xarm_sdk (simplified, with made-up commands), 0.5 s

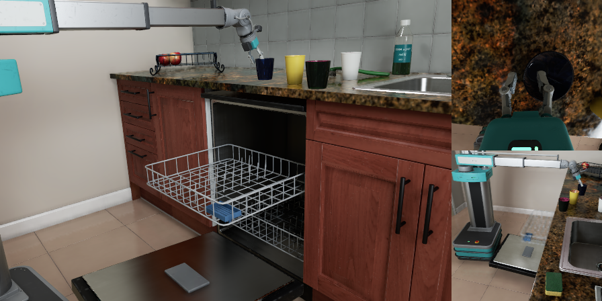R 231 1125 989, 6 49 -87, 99 10 12, 34. Camera 1173 -156 1062, -64 71 -28, 75 66 -4
arm.set_servo_cartesian([231.0, 1124.8, 989.1, 171.9, -28.7, 99.5])
arm.set_gripper_position(411)

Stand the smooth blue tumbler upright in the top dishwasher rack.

arm.set_servo_cartesian([230.2, 1128.0, 971.3, 172.6, -14.4, 97.5])
arm.set_gripper_position(0)
